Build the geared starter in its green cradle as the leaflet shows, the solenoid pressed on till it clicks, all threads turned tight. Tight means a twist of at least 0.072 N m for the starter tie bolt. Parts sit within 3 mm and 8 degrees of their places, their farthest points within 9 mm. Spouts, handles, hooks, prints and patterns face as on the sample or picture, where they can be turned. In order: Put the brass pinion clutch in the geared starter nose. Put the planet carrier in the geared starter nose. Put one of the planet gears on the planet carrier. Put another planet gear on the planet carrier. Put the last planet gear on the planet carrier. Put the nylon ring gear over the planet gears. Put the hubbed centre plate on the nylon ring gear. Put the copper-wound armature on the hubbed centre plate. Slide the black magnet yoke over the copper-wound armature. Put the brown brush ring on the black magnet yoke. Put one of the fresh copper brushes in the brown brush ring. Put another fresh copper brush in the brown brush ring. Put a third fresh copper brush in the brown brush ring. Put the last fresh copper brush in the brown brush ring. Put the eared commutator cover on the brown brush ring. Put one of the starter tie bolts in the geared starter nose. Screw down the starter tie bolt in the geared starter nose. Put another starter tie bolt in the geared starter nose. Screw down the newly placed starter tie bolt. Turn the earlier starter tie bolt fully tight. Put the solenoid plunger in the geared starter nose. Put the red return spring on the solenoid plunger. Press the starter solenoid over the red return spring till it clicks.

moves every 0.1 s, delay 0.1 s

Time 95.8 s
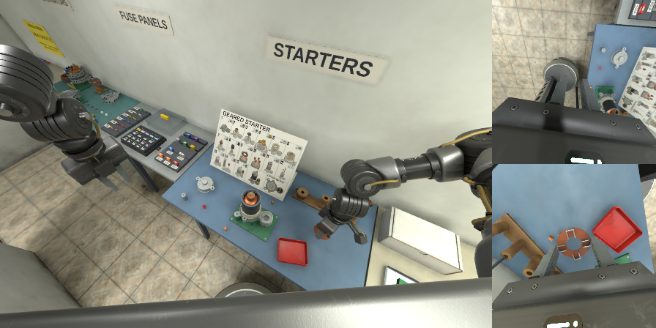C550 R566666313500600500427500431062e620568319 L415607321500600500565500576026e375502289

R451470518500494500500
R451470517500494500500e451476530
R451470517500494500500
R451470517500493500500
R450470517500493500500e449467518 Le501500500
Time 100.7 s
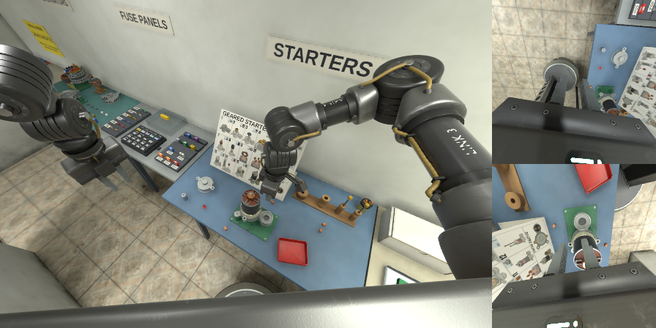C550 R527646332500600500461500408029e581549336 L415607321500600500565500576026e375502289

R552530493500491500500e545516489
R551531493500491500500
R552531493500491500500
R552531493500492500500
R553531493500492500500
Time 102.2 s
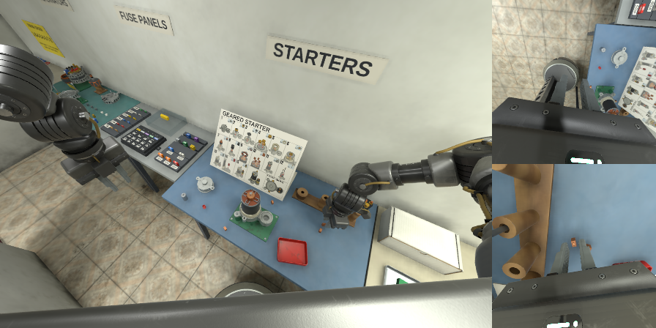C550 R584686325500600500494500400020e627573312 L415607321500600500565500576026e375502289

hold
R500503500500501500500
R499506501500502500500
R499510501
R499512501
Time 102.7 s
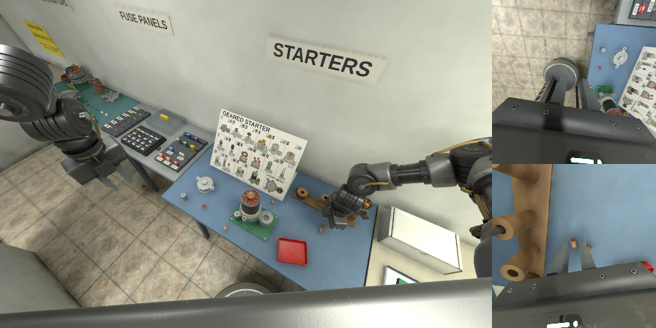C550 R583688325500600500492500400020e626575312 L415607321500600500565500576026e375502289

R500509500
R500505500
R500503500
hold
hold
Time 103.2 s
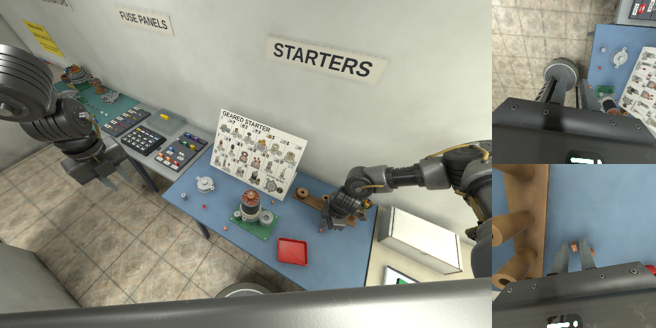C550 R583691325500600500492500400020e625577312 L415607321500600500565500576026e375502289

hold
R500500500500500500487
hold
hold
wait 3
R500497500
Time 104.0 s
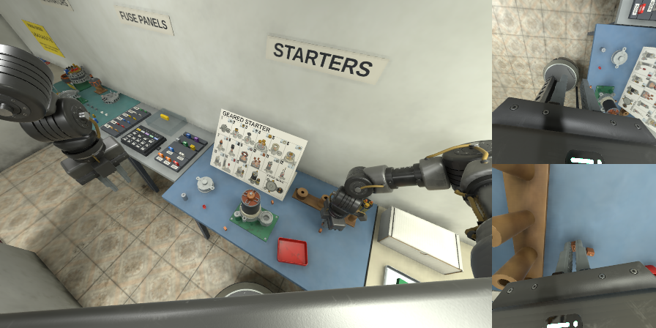C550 R583691325500600500492500400008e625577312 L415607321500600500565500576026e375502289

R500491500
R495482500500501500500
R487473500500503500500
R476466502500504500500
R466464503500506500500
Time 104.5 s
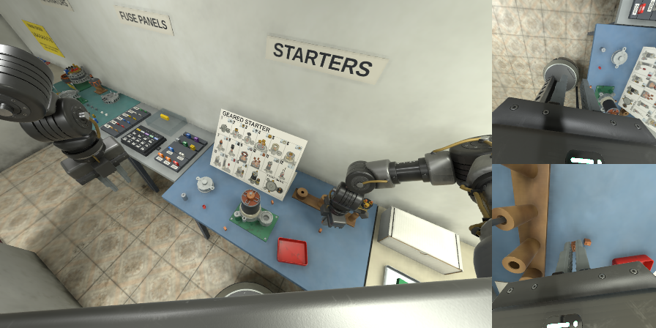C550 R578681325500600500489500401008e624571314 L415607321500600500565500576026e375502289

R458465504500507500500e473484524
R455467504500508499500e467482528
R454469504500508499500
R453471504499508500500
R452471504499509500500
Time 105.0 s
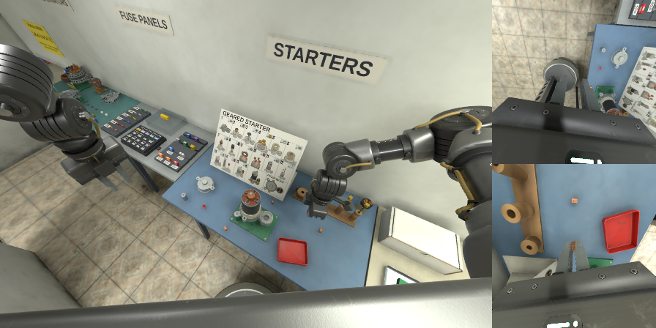C550 R557664327500600500476500403008e609563326 L415607321500600500565500576026e375502289

R453472504500509500500
R453472504500508500500
R453472504500508500500
R453472504500508500500
R452473504500509500500e452478512
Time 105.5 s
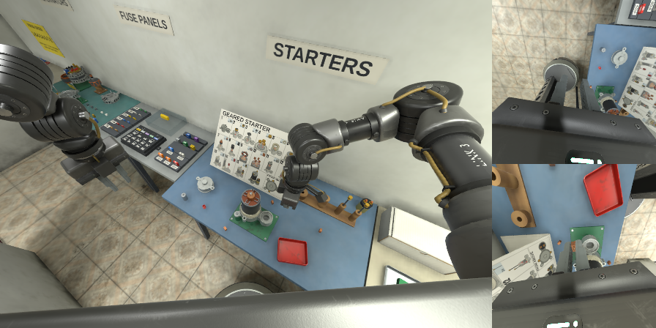C550 R533650329500600500462500408008e587556335 L415607321500600500565500576026e375502289

R453475504500509500500e451470509
R455478504500508500500e455474506
R462485503500506500500e463484503
R474496502500504500500
R485505502500503500500
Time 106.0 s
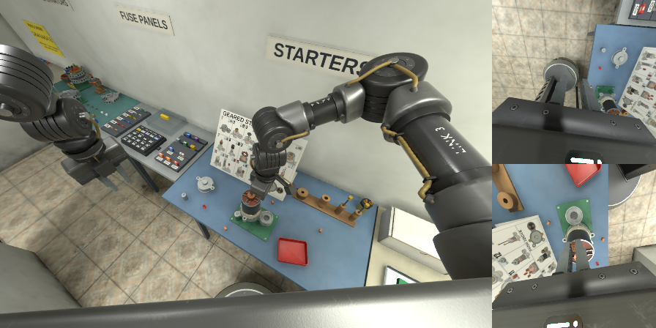C550 R513642331500600500450500413008e567547338 L415608321500600500565500576026e375502289

R494512501
R500511500
hold
hold
hold
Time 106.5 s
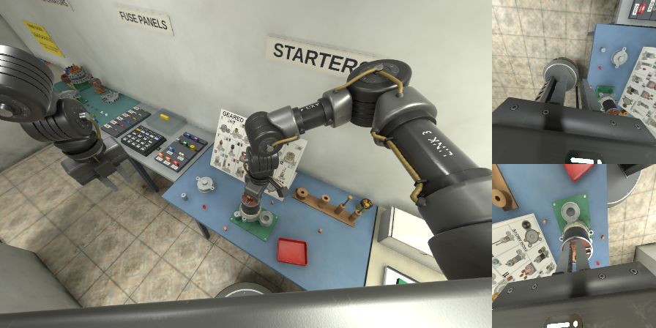C550 R511645331500600500449500414008e564550338 L415608321500600500565500576026e375502289

R498501500
R497503501
R498504501
R499505501
R500506500
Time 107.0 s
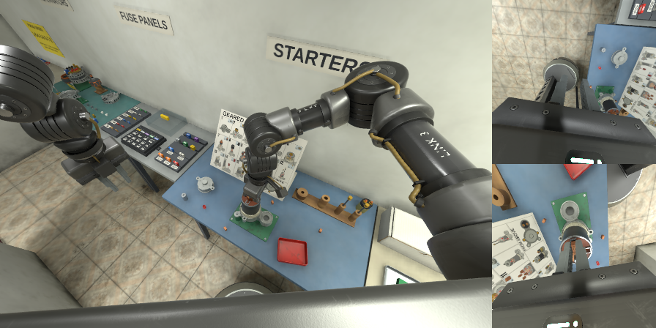C550 R510647331500600500449500414008e564551338 L415608321500600500565500576026e375502289

R500506499
R500505500
R500505500
R500504500
R500503500
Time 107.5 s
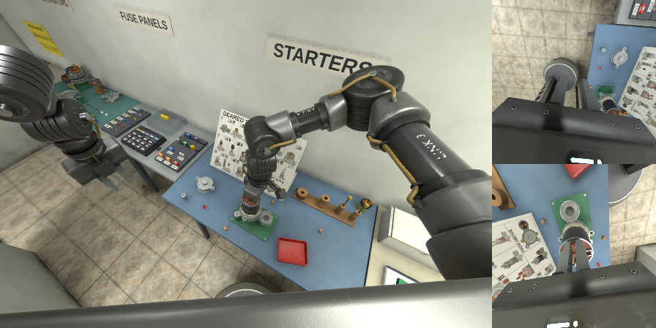C550 R510649332500600500449500414008e563552338 L415608321500600500565500576026e375502289

R500503500
hold
hold
R500502500
R500501500499500500506
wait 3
R500499499
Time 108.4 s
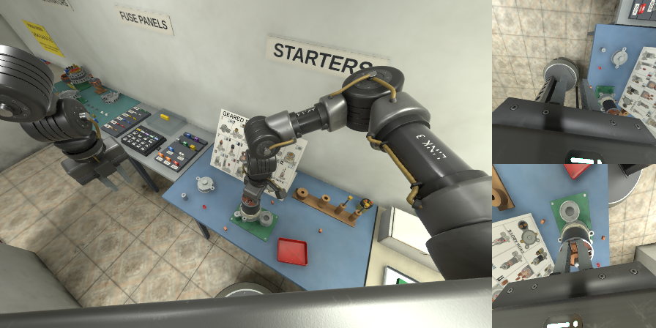C550 R510649331500600499449500414014e564553338 L415608321500600500565500576026e375502289

R500493499
R500487500
R501480500
R503478500500502500500
R510485498500507500500
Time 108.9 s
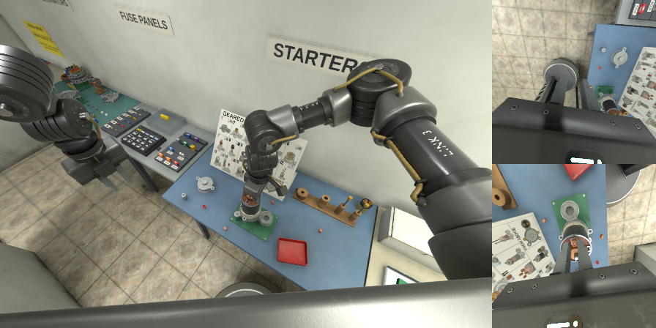C550 R511642331500600500448500414014e565548338 L415608321500600500565500576026e375502289

R519495496500513500506
R526505494500517500500
R528510494500519500500
R529514494500520500500
R528515494500520500500
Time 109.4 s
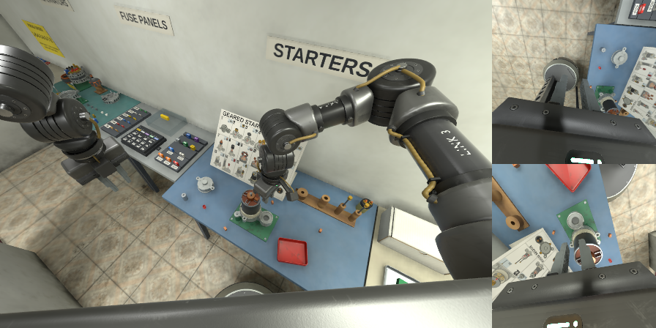C550 R522644329500600500426500432020e576550337 L415608321500600500565500576026e375502289

R528516493500519500500e525510496
R528515494500519500500e526509495
R528516494500519500500
R528516494500520500500
R529517494500520500500
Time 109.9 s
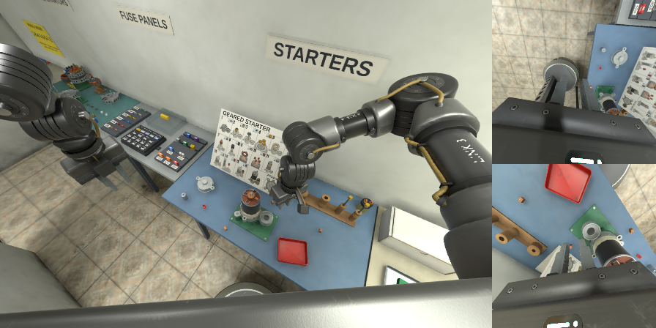C550 R536652326500600500408500461020e590556334 L415607321500600500565500576026e375502289

R528517494500519500500
R528517494500519500500
R528516494500519500500
R528516494500519499500
R528517493500520499500
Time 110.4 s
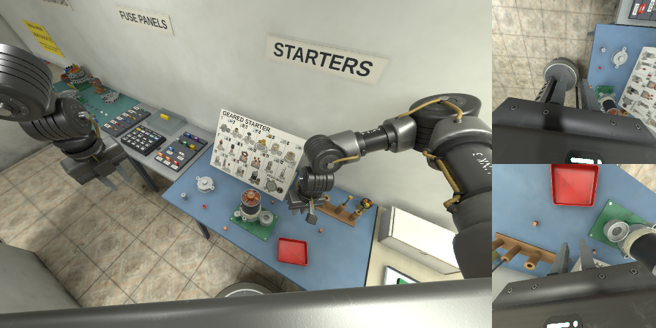C550 R550660323500600500400500494020e604563329 L415607321500600500565500576026e375502289

R528517494500520500500
R529518494500520500500
R529518494500519500500
R528520494500519500500
R528521494500519500500e523510481
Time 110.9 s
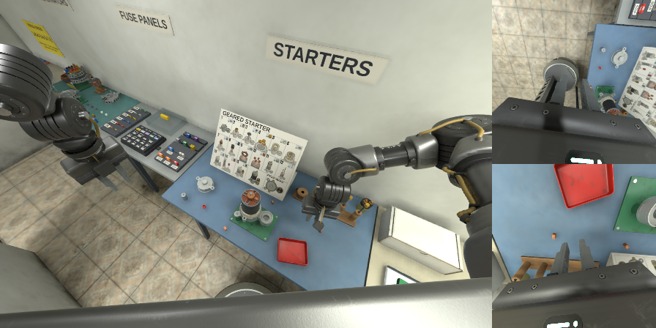C550 R565669320500600500404500528020e618569320 L415607321500600500565500576026e375502289

R527524494500519500500e521511481
R525528494500518500500e518515481
R522531495500516500500e514517483
R514526497500510500500
R506518499
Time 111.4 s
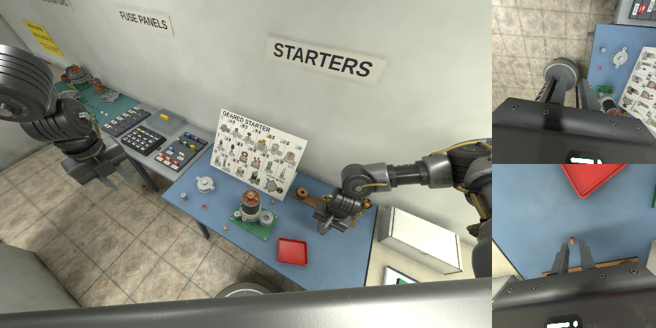C550 R576683318500600499416500554020e625577312 L415607321500600500565500576026e375502289

R501509500
hold
hold
hold
R500500500
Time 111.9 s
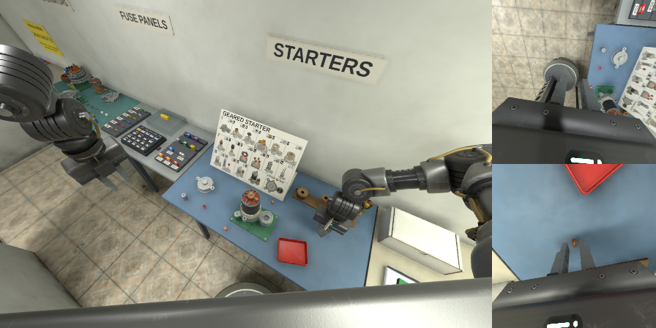C550 R577686317500600499416500554020e625578311 L415607321500600500565500576026e375502289

R500502501
R500504502
R501507502500499500500
R501511501
R500512500
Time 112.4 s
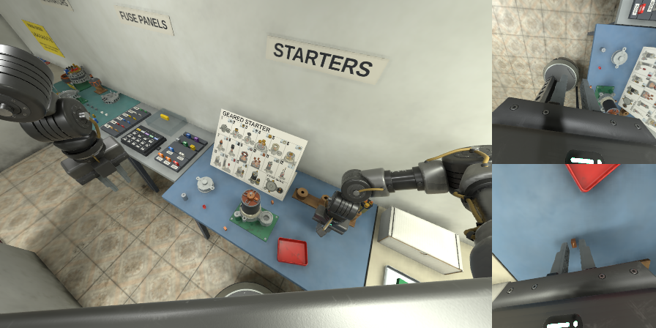C550 R577689318500600499415500553020e625580311 L415607321500600500565500576026e375502289

R500508499
R500504500
hold
R500501500
hold
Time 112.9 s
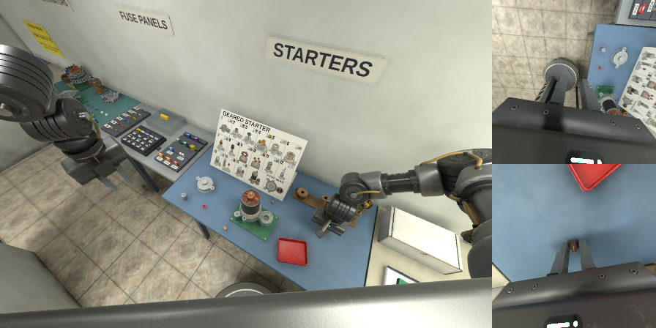C550 R577691318500600499415500553020e624581311 L415607321500600500565500576026e375502289

R500500500501500500488
hold
R500500499500500500500
hold
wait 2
R500497500500500500497
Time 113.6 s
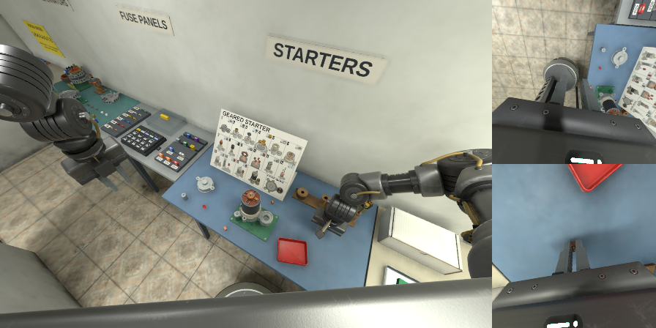C550 R577691318500600500415500553009e624581311 L415607321500600500565500576026e375502289

R500491500
R497480501
R490468502
R480461503
R469458504500499500500e481477523
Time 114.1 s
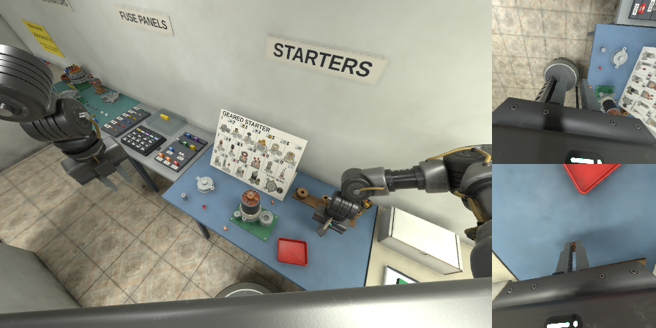C550 R574682319500600500415500553008e624575313 L415607321500600500565500576026e375502289

R461460506
R455463507
R452467507
R452470506
R451471506
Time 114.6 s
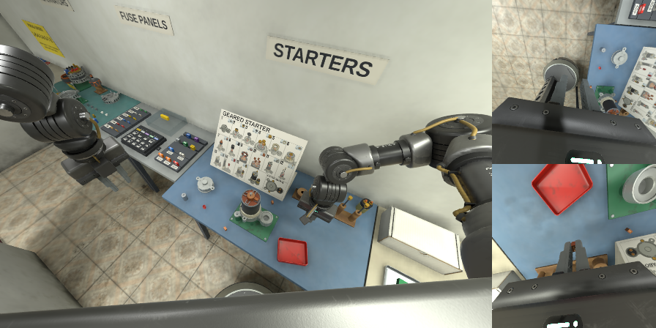C550 R554663321500600500415500553008e606566327 L415608321500600500565500576026e375502289

R450471506500499500500e448472525
R450472507e445465522
R450472507e446470516
R449472507e451477511
R449473507e452477508
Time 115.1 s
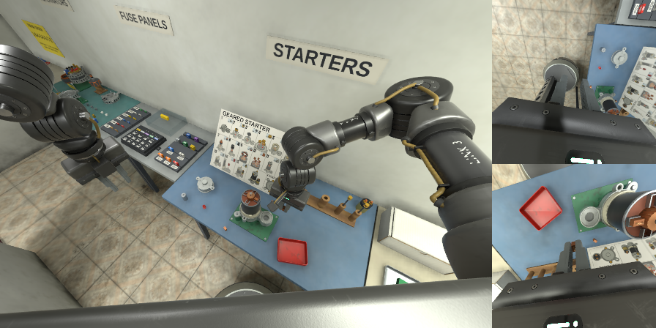C550 R529649325500600500414500552008e580554337 L415608321500600500565500576026e375502289

R449476507499499500500e450471505
R450480507e450475501
R456490506e458488499
R467502505e468502498
R480512503e480509499
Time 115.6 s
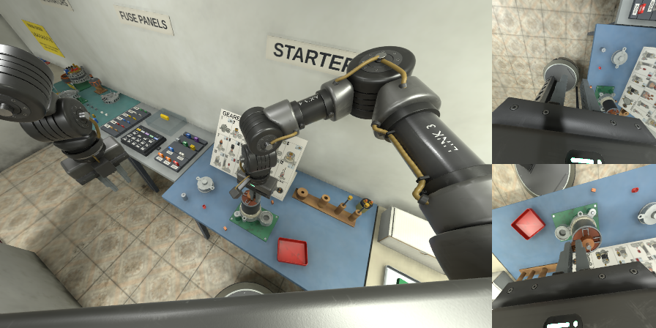C550 R505639328500600499414501551008e557544337 L415607321500600500565500576026e375502289

R492516501
R499513501501500501500
R502507500
hold
hold
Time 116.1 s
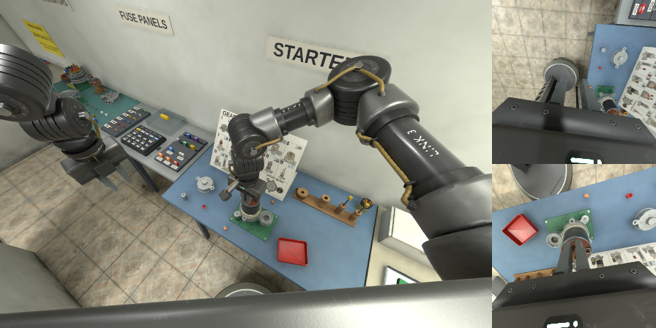C550 R501645329500600500414500551008e554548337 L415607321500600500565500576026e375502289

hold
R500501501500501500500
R501502502500503500500
R502504502
R501505501
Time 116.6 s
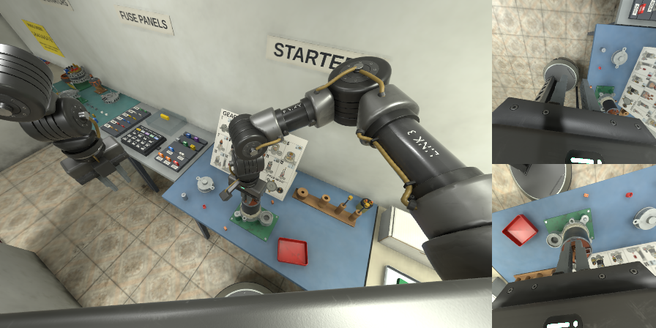C550 R501645329500600500415500553008e555549337 L415607321500600500565500576026e375502289

R500506500
R500506500
R500506500
R500506500
R500505500
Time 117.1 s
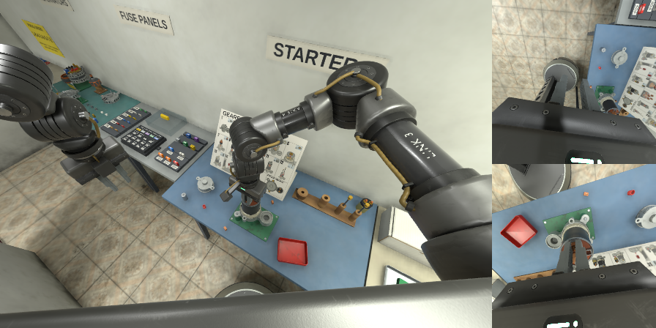C550 R502648329500600500415500553008e555551337 L415607321500600500565500576026e375502289

R500504500
hold
hold
R500502500
R500501500500500500506
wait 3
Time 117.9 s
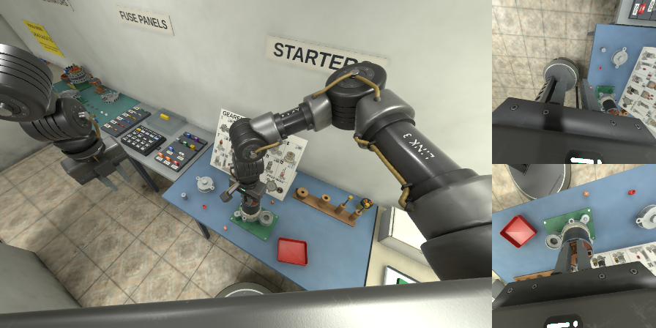C550 R502649329500600500415500553014e555551337 L415607321500600500565500576026e375502289

R500499500
R500493500
R501485500
R502473500500499500500
R504465502500497500500
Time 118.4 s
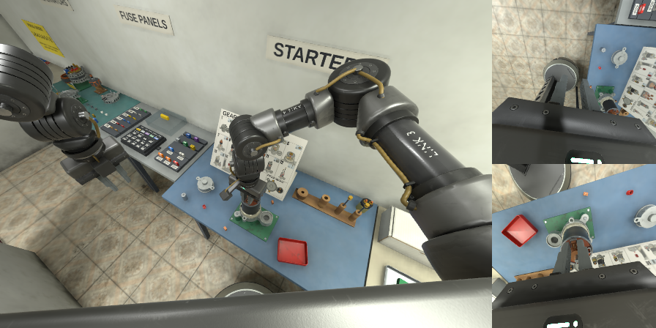C550 R502643329500600500415500553014e556547337 L415607321500600500565500576026e375502289

R511470507500492500500
R518484512500486500506
R524500516500482500500
R526511518499481500500e520500500
R527519519499480500500
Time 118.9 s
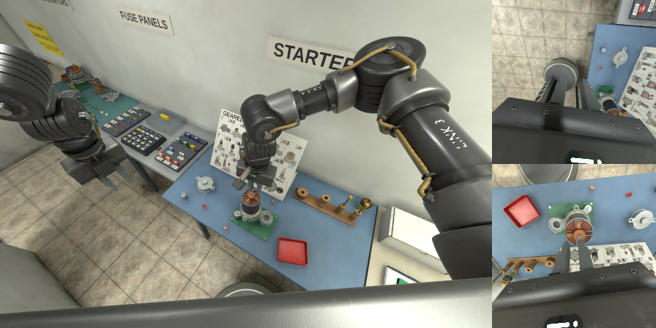C550 R510637335500600500405500532020e565541337 L415607321500600500565500576026e375502289

R527523519500480500500
R526528517500480500500
R526533517500480500500
R525541517501480500500
R524548516501482500500
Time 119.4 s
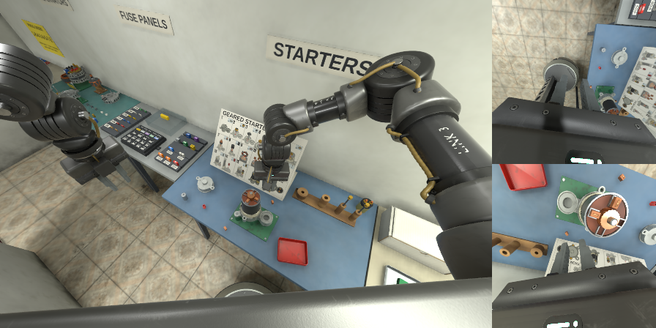C550 R524652345500600500400500497020e574549338 L415607321500600500565500576026e375502289

R519554513500485500500
R514556510500489500500e503543496
R509554506501493500500e501544494
R506550503501496500500
R502537501
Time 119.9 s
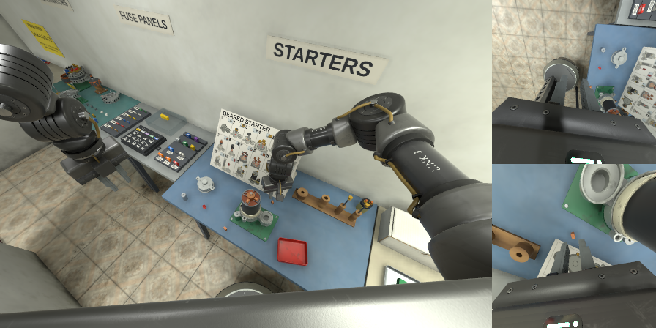C550 R530680349500600499402500479020e574570335 L415607321500600500565500576026e375502289

R500523500
R499510500e501512497
R500503500
hold
R500500500500499501500
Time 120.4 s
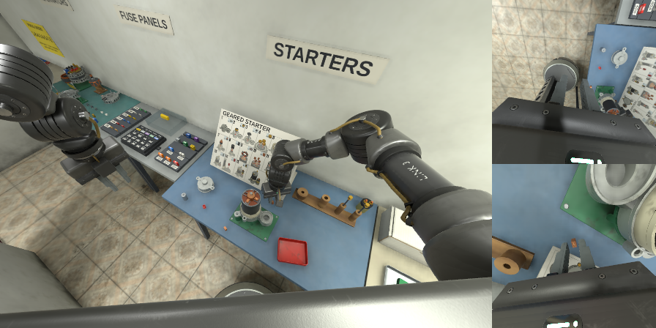C550 R531686349500600500402500479020e574575334 L415607321500600500565500576026e375502289

hold
R500500500500500500500
R500501500
R500503501500499500500
R500507502
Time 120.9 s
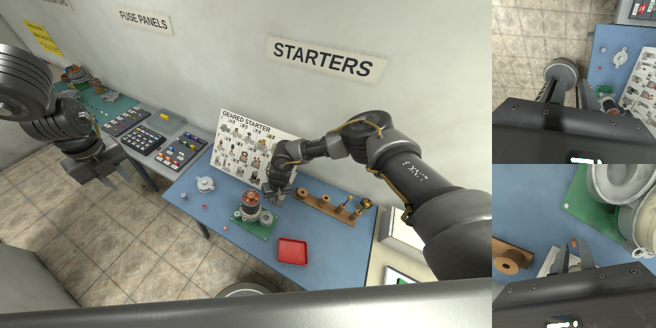C550 R531686349500600500402500478020e574576334 L415607321500600500565500576026e375502289

R500511501
R500512500
R500508500
R500504500
R500502500
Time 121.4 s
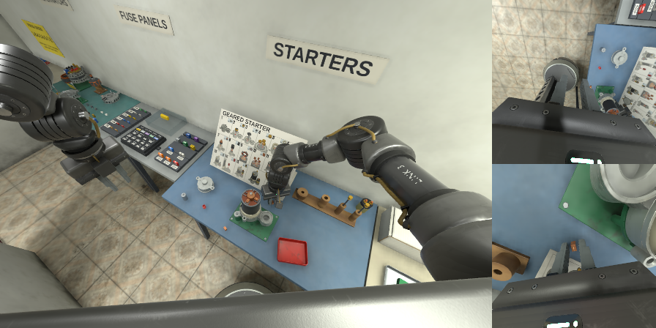C550 R531690350500600500403500478020e572579333 L415607321500600500565500576026e375502289

hold
hold
R501500500500500500488
hold
hold
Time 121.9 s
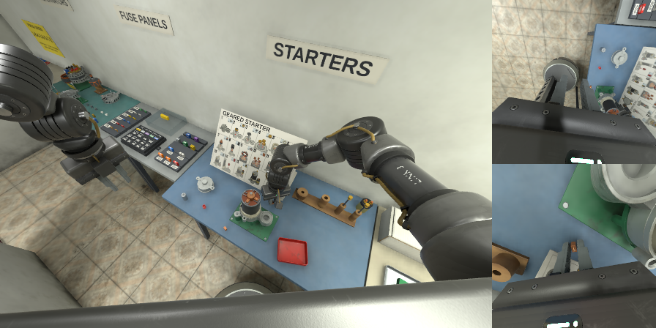C550 R531691350500600500403500478009e572579333 L415607321500600500565500576026e375502289

hold
R500499500
R500493500500500500497
R500485500
R499471500500502500500
R498458499500504500500
